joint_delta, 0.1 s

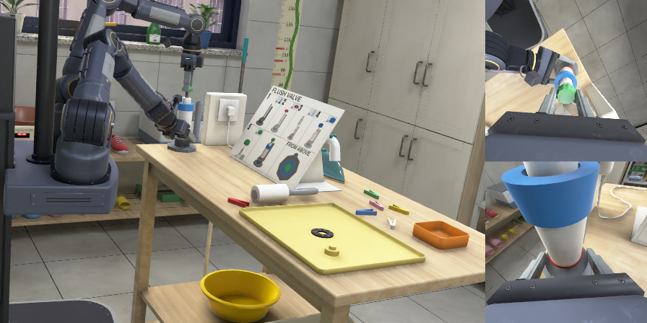R joints -78 81 -39 81 -23 -14 55, 474 337 44, 60 58 -55, 70 -72 0, 79. L joints 16 19 13 80 -24 81 -27, 474 338 227, 0 0 -100, 45 89 0, 37. Torso joints 437. Base. Camera -143 -1798 566, 36 90 -26, 93 -34 12

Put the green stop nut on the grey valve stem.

R501500501499499501500489 L528500537504489498234489 B500500500
